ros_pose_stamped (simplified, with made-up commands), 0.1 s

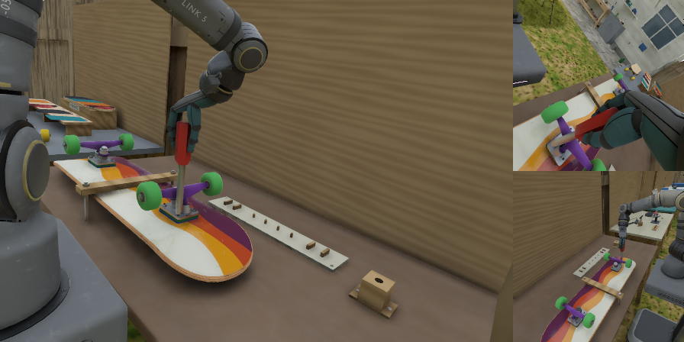R 370 96 244, 1 0 -100, -27 96 0, 22, tips 13 25 106, 18 61 107, 2 59 107. Base. Camera 33 -398 377, 72 64 -28, 68 -72 14
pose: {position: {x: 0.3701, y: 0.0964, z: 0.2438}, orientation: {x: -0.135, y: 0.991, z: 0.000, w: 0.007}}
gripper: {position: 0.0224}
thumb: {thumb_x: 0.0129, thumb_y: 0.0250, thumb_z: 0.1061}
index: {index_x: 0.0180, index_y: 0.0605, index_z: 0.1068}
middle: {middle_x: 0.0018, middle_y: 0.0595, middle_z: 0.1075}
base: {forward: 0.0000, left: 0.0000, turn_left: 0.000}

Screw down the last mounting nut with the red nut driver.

pose: {position: {x: 0.3692, y: 0.0968, z: 0.2402}, orientation: {x: -0.135, y: 0.991, z: -0.001, w: 0.007}}
gripper: {position: 0.0075}
thumb: {thumb_x: 0.0135, thumb_y: 0.0361, thumb_z: 0.1036}
index: {index_x: 0.0176, index_y: 0.0544, index_z: 0.1058}
middle: {middle_x: 0.0029, middle_y: 0.0551, middle_z: 0.1064}
base: {forward: 0.0000, left: 0.0002, turn_left: 0.000}
